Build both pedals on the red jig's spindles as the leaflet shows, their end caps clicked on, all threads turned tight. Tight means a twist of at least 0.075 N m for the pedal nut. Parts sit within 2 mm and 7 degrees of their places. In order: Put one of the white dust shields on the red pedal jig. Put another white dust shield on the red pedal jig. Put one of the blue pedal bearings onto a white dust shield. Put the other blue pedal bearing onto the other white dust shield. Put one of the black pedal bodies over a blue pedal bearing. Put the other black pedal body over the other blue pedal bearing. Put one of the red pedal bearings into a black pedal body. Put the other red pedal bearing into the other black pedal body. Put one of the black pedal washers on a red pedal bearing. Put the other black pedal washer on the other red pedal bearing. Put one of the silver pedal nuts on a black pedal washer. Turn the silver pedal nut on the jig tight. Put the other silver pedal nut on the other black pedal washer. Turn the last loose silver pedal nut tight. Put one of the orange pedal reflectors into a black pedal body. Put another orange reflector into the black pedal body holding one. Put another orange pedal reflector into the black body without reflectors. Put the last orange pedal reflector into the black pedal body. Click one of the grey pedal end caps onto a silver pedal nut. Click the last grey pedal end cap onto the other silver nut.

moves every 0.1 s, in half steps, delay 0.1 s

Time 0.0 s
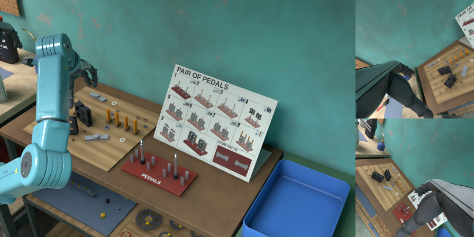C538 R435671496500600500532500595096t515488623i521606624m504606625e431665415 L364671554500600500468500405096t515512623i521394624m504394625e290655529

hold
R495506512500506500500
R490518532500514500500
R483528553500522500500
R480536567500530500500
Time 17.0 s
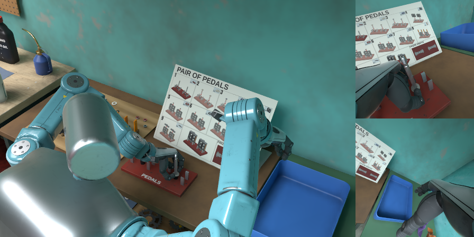C538 R557680436500600500583500556096t515488623i521606624m504606625e523657355 L504763507538590477440505420009t518471607i518438609m506456567e417700543

L500478500t500503500i500497500
L500452500t499506500i499493500m500500502
L500422500i499492499m500501504e482446493
L498404502t499503500i499494499m500501505e477434489
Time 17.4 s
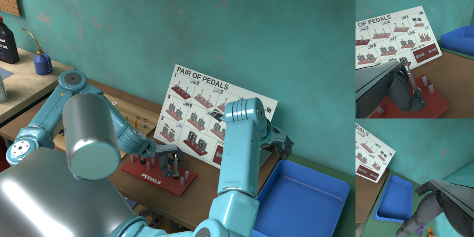C538 R557680436500600500583500556096t515488623i521606624m504606625e523657355 L504754507538590478440505420018t517477607i517431608m506456569e415694542

Re500500500 L491396514m500500504e461438490
L480406531m500500503e444454495
L465436558500498500500e424478504
L450470579498498502500e407504511
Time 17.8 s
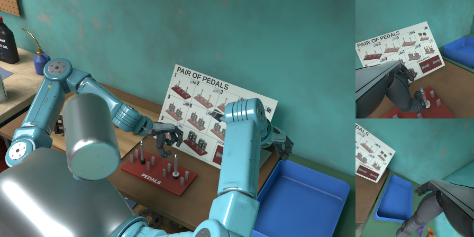C538 R558680436500600500583500556096t515488623i521606624m504606625e523657355 L500735514538590478441505420020t517477607i517429608m506457574e404684541

L439496593498498502500e399526512
L439506595500498502500e401532509
L439512595500496502500e412534501
L439510595e414534495
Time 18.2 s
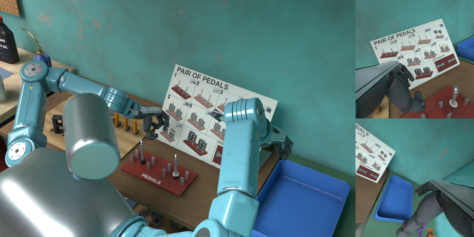C538 R557680436500600500583500556096t515488623i521606624m504606625e523657355 L487735533537590478442504419020t517477607i517429608m506457574e384690543

L439510595e422530490
L439510595500498502500
L439508595500496502500
L439510595500496502500
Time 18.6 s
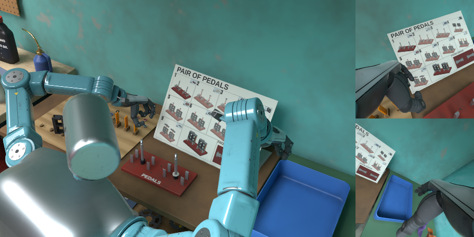C538 R557680436500600500583500556096t515488623i521606624m504606625e523657355 L474737553537590478443503418020t517477607i517429608m506457574e369697540

L439510597
L439510595500498502500
L439510595
L441510595500496502500e482510495
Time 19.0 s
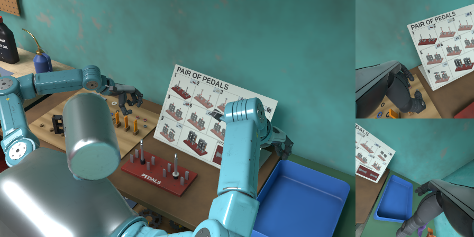C538 R557680436500600500583500556096t515488623i521606624m504606625e523657355 L461740573536590478445502417020t517477607i517429608m506457574e361702538

L441508595e490504495
L439508595502496502500e496504500
L437510595e504506502
L439510595500498502500e514504507
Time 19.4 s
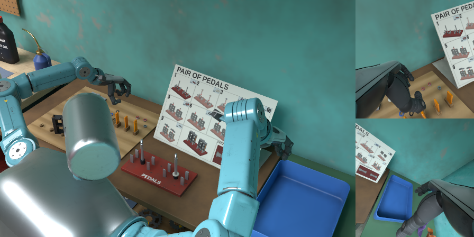C538 R557680436500600500583500556096t515488623i521606624m504606625e523657355 L448741592536591479447501415020t517477607i517429608m506457574e360703537

L441510595500498502500
L441512593
L441520591502496502500
L445534585
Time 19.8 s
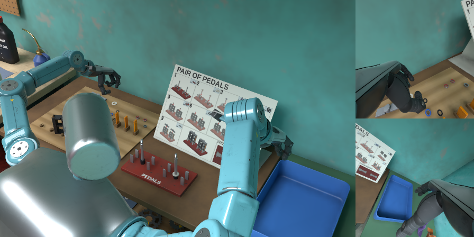C538 R557680436500600500583500556096t515488623i521606624m504606625e523657355 L435744612536591479448500415020t517477607i517429608m506457574e367704541

L461564562
L478588535500498502500
L491586514
L496566504
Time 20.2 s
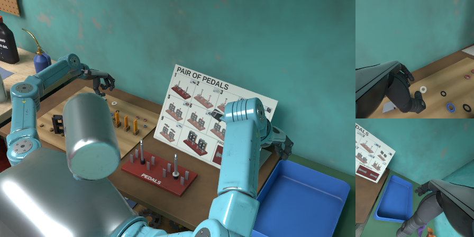C538 R557680436500600500583500556096t515488623i521606624m504606625e523657355 L430760620535591478449499414020t517477607i517429608m506457574e374711544

L500536502
L500514500
L500502500
hold
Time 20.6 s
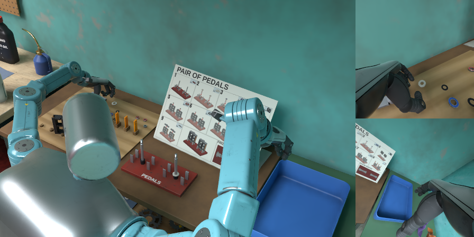C538 R557680436500600500583500556096t515488623i521606624m504606625e523657355 L429764620535591479449500414020t517477607i517429608m506457574e374713544

hold
hold
L516504499e510496505
L530510500e518494503
L534516500
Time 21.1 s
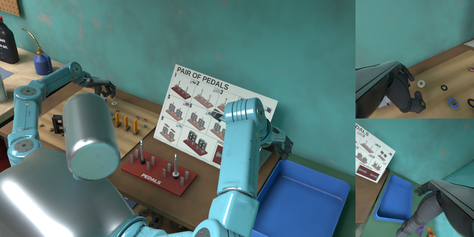C538 R557680436500600500583500556096t515488623i521606624m504606625e523657355 L432765620535591479449500414020t517477607i517429608m506457574e376713544

L526520499
L512522501
L504518500
L500512500
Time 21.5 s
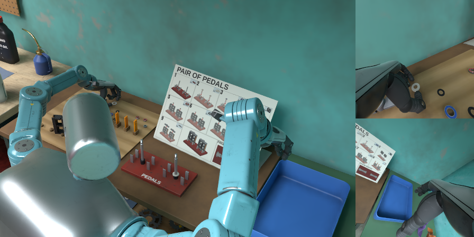C538 R557680436500600500583500556096t515488623i521606624m504606625e523657355 L436769620535591479449500414020t517477606i517429608m506457574e379715545

hold
Li500501500
hold
L500506500
Lt500495500i500505500
hold
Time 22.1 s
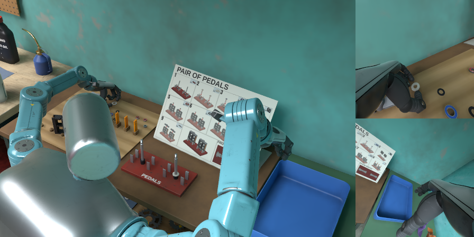C538 R557680436500600500583500556096t515488623i521606624m504606625e523657355 L436769620535591479449500414019t517477606i517430607m506457574e379715545

hold
Li501505500
hold
Lt500498500i501505500
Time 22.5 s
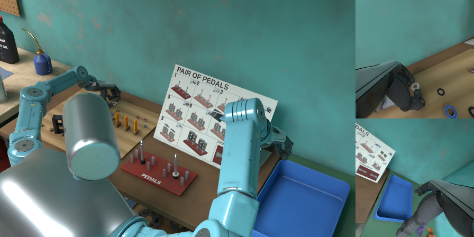C538 R557680436500600500583500556096t515488623i521606624m504606625e523657355 L436769620535591479449500414011t518473606i518436607m506457574e379715545

Lt500497500i500504500
Li500504500
Lt499501500i499500500
Lt499498499i500502499m500500499
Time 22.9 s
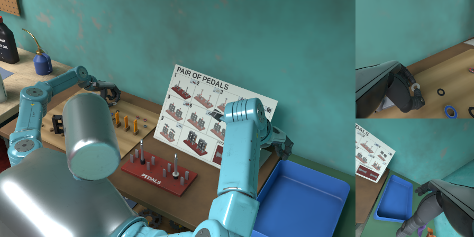C538 R557680436500600500583500556096t515488623i521606624m504606625e523657355 L436769620535591479449500414009t518472606i518438608m506457574e379715545

Li501503498m500500497
Lt500497499
Li501504499m500500497
Lm500500497
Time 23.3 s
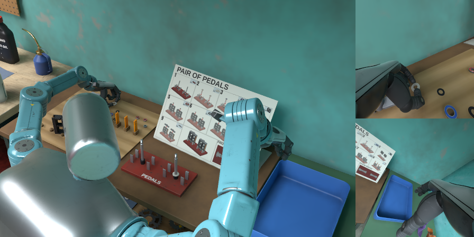C538 R557680436500600500583500556096t515488623i521606624m504606625e523657355 L436769620535591479449500414009t518471606i518438608m506457571e379715545

hold
Lm500500497
hold
Lm500500497
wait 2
L500492500m500499498
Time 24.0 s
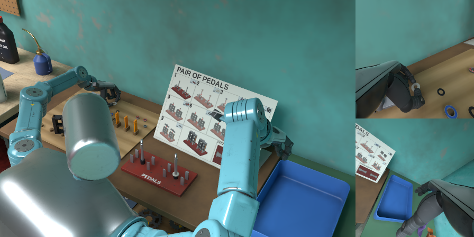C538 R557680436500600500583500556096t515488623i521606624m504606625e523657355 L436769620535591479449500414009t518471606i518438608m506457566e379715545

L500474500
L502442496i500504498m500499499
L505422486t499500499i500503498m500500501
L514428457500502500500m500500502
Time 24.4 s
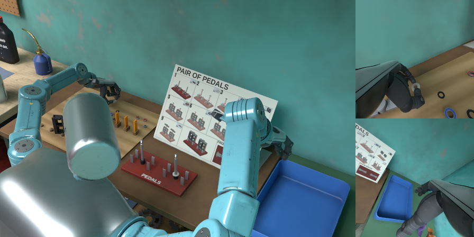C538 R557680436500600500583500556096t515488623i521606624m504606625e523657355 L436761620535591479449500414009t518471606i518438608m506456564e376710544

L524448425500504500500m500500503
L533466404
L536476396500504500500t499498499e441482475
L538480396
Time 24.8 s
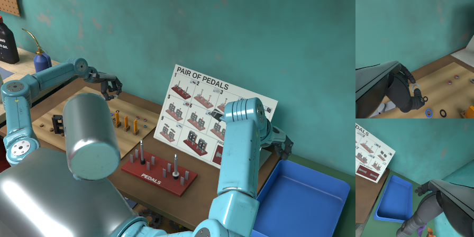C538 R557680436500600500583500556096t515488623i521606624m504606625e523657355 L442751604534592479448500415010t518472606i518438608m506456567e363705539

L538480394498504500500i501504499m500500499
L538480394498504500500t500497499
L538480396498504500500m500500498
L538480396498504500500
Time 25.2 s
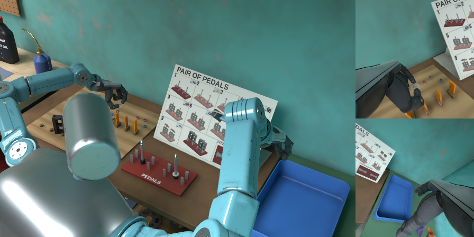C538 R557680436500600500583500556096t515488623i521606624m504606625e523657355 L449747582534592479446501416009t517471607i518438608m506456566e356705535

L536480396498506500500
L536480396
L538480396498504500500e508484502
L538480394498504500500e518478505
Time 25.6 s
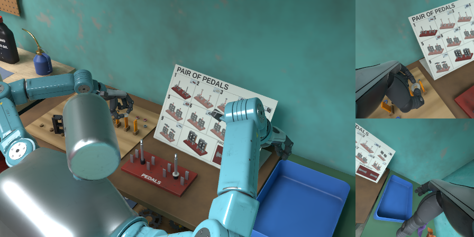C538 R557680436500600500583500556096t515488623i521606624m504606625e523657355 L457743561533592478443500417009t518471607i518438608m506456565e356703535

L538480396e522472509
L536482398498504500500e533470512
L536482402
L529484415500504500500
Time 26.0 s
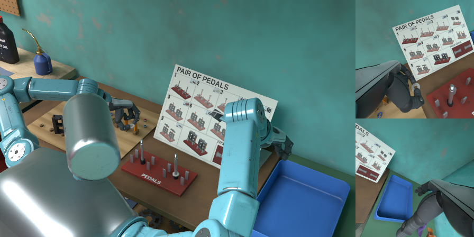C538 R558680436500600500583500556096t515488623i521606624m504606625e523657355 L465739539533591476441500419009t518471607i518438608m506456565e363697538

L522488437
L512494467
L505498488498502500500t500499498i500504498m500500499
Lt500500499i500503499m500500501
